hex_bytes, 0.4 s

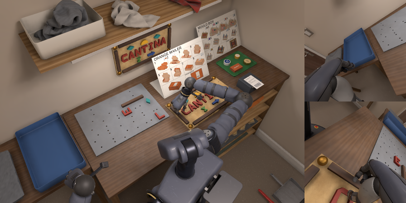R 154 1202 924, 15 98 12, -80 19 -58, 13, tips 15 25 124, 16 62 124, 6 43 74, -10 40 65, -21 39 59. L -325 994 382, 0 100 0, 74 0 -67, 96, tips 15 12 123, 21 -106 124, 4 -106 125, -13 -107 122, -28 -104 102. Base. Camera 1246, -2 76 65, 100 3 0

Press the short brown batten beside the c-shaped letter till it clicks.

7CE7CD68D7F580481FAE68008008008068437EE8008008008008008008008008008048017FE8008008000008008008008008008008008008008008008008008008007FF8007FD
